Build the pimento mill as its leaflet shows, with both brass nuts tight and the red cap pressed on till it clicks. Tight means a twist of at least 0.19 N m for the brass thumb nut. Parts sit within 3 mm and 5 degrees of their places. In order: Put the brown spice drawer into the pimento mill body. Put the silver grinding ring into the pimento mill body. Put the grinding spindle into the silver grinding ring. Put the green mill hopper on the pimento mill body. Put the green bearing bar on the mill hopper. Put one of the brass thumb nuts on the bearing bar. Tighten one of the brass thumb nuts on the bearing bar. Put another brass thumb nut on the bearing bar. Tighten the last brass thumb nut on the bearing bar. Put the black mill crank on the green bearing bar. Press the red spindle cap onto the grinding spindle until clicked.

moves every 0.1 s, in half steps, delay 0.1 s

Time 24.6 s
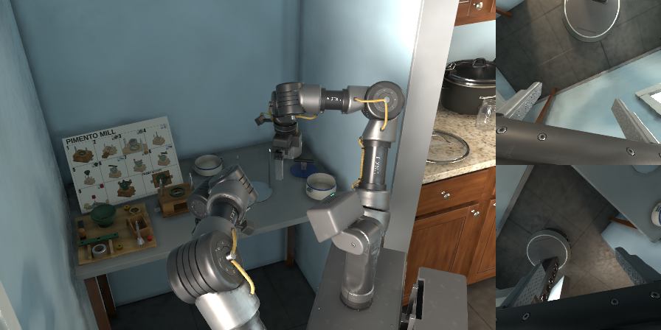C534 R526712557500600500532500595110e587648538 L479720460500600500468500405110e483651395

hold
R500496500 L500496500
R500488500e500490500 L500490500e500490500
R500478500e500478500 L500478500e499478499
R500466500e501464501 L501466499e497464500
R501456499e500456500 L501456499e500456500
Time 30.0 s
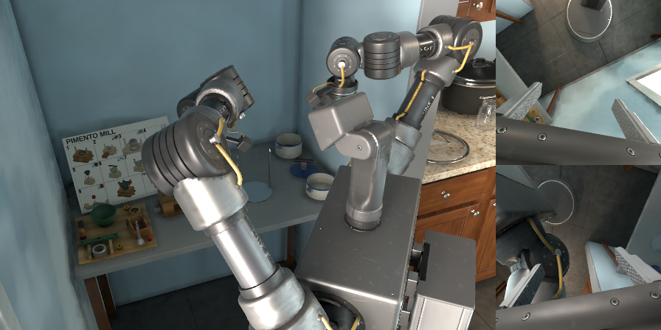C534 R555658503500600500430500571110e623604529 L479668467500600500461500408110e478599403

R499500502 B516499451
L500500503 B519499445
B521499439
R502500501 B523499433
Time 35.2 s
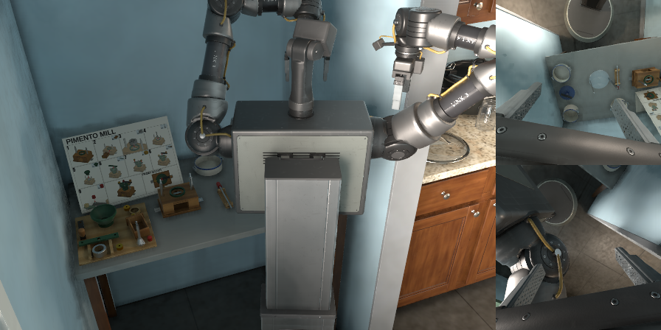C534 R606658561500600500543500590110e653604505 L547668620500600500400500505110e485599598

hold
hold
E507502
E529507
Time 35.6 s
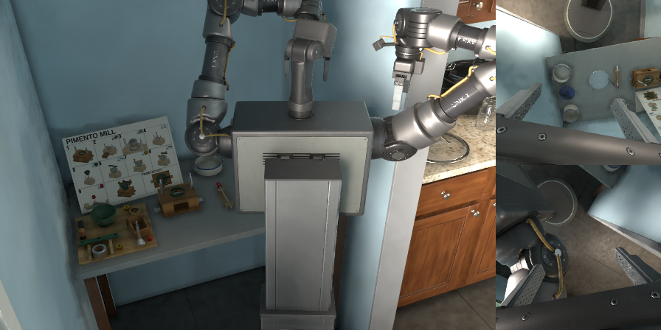C534 R606658560500600500543500590110e653604505 L547668619500600500400500505110e485599598

E561515
E595523
E622529
E637532
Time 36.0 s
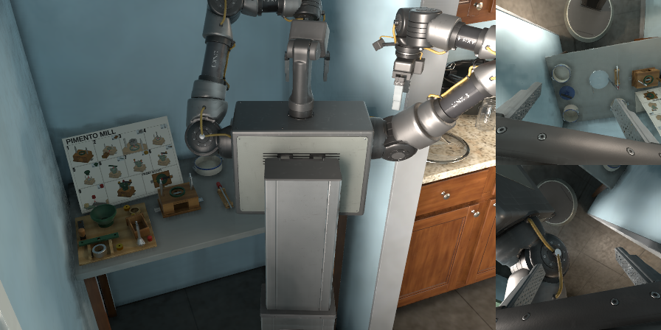C534 R606658560500600500543500590110e653604505 L547668619500600500400500505110e485599598

E638533
E626530
E601524
E566516
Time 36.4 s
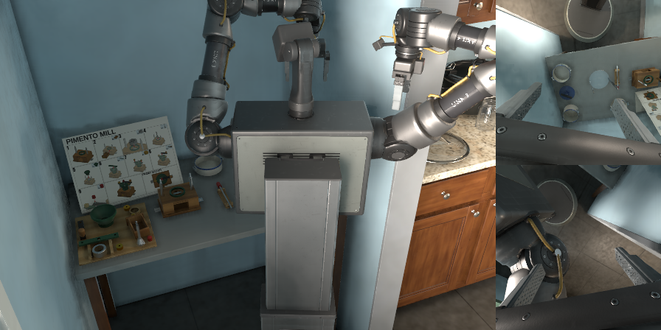C534 R606658560500600500543500590110e653604505 L547668620500600500400500505110e485599598

hold
hold
hold
hold
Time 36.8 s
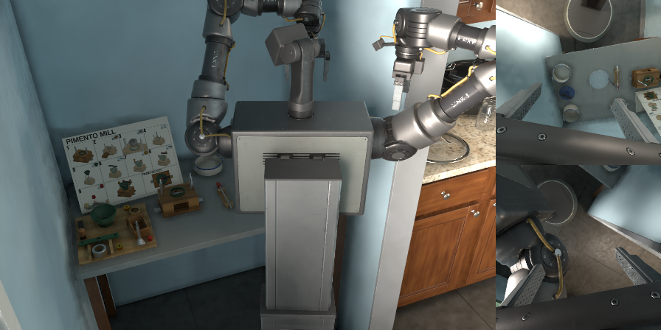C534 R606658560500600500543500590110e653604505 L547668619500600500400500505110e485599598

hold
hold
L498500499500488500500e497496496
L491504500500472500500e489494494
L464520503500450500500e460496503
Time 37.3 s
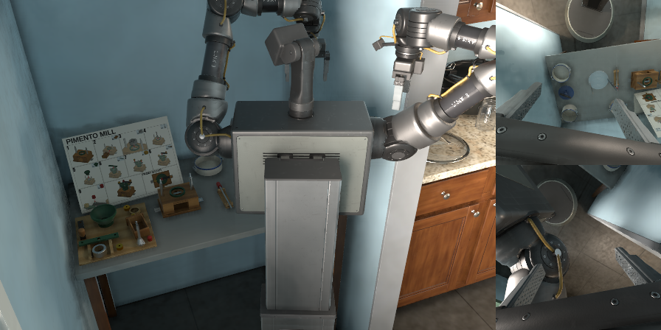C534 R606658560500600500543500590110e653604505 L546668619500600500400500500110e485598597

L432538504500432500500e427510526
L401556506500426500500e398526545
L383564507500428500500e384538551
L375570508500430500500e379544544
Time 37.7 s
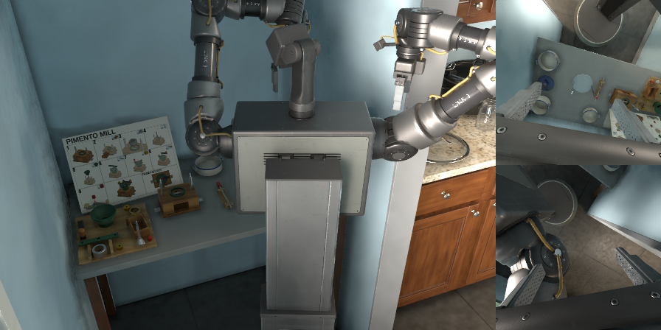C534 R606658560500600500543500590110e653604505 L529678620500600500412500452110e467602604

L375570508500428500500e379546535
L381570506500428500500e385548524
L381568506500430500500e389540504
L379568505500430500500e393534488
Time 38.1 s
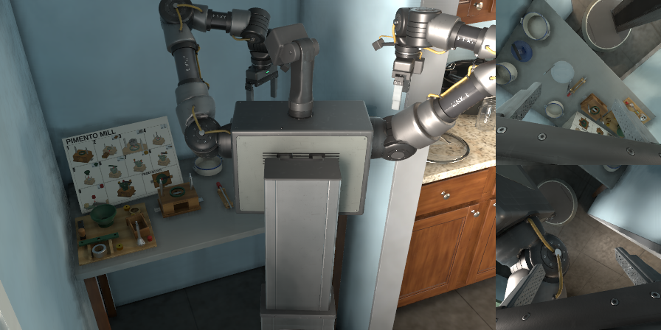C534 R606658560500600500543500590110e653604505 L508690622500600500441500420110e449609609

L378568507500430500500e397540485
L378568507500430500500e398550486
L378570507499430502500e399560484
L378568507499430502500e400564478
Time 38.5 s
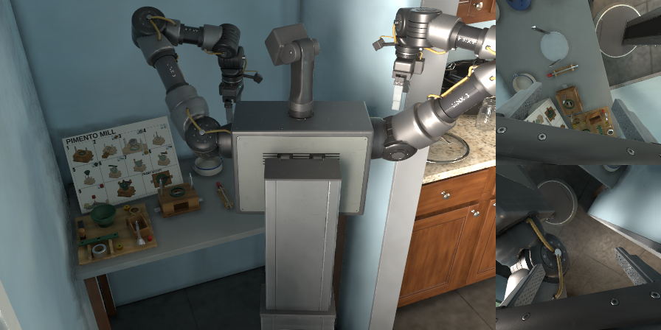C534 R606658560500600500543500590110e653604505 L484704623501600500485500401110e428618606

L381568506500430500500e403568470
L381568506500430500500e410556456
L379570505500430500500e416556450
L378568507501430503500e421560448
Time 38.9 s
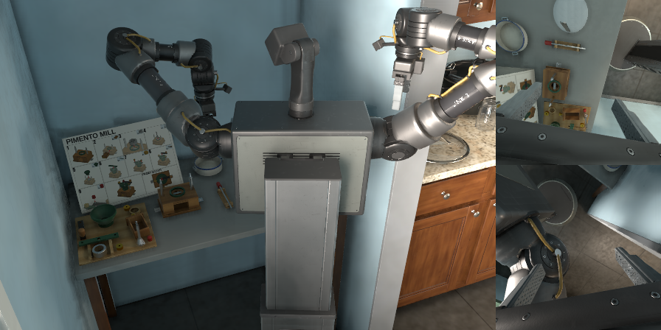C534 R606658560500600500543500590110e653604505 L457719624501600500538499408110e404633597

L378570507501430503500e423576449
L377570509501430503500e431578447
L377570509502430501500e438576442
L379568510502430501500e444578440
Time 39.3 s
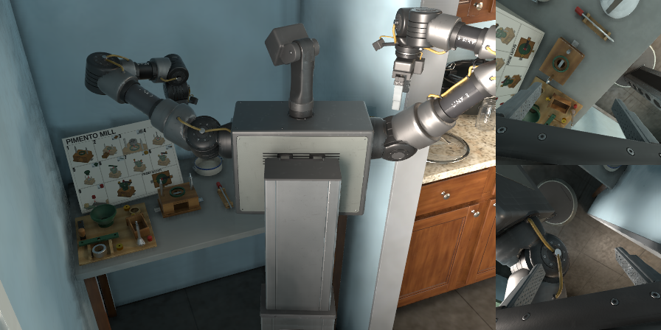C534 R606658560500600500543500590110e653604505 L436732625500600500573499432110e393645589

L380568508502430501500
L378568507499432502500
L380566508499432502500
L395558509501440503500
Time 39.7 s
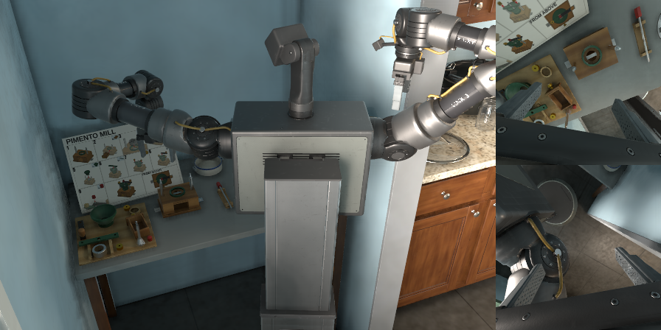C534 R606658560500600500543500590110e653604505 L412746626501600499596499473110e383660578

L411548509503450504500
L435534506501464503500
L460520506502478501500
L481506506502490501500
